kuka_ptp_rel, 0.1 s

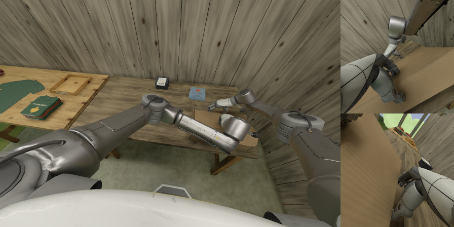R joints 57 39 -83 33 -36 58 78, 714 -257 56, 1 5 -100, 18 98 5, 81, tips 11 2 134, 25 100 135, 7 100 135, -12 100 132. L joints 68 -1 -89 92 24 -89 109, 512 -253 162, 6 -9 -99, -100 7 -6, 63, tips 12 -10 134, 24 -89 136, 7 -89 135, -11 -86 131. Torso joints 844. Base. Head 9 52. Camera 131 9 735, 61 9 -79, 15 -99 0

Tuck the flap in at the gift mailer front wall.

R: GRIP(81.7)
L: PTP_REL {A1 -0.09, A2 -0.16, A3 -0.53, A4 -0.35, A5 -0.88, A6 0.12, A7 0.28}
L: GRIP(62.5)
L: SET_thumb({thumb_x -0.1, thumb_y 2.7, thumb_z -0.5})
L: SET_index({index_x 0.0, index_y -2.4, index_z -0.5})
L: SET_middle({middle_x 0.0, middle_y -2.6, middle_z 0.0})
L: SET_ring({ring_x 0.0, ring_y -4.1, ring_z 0.0})
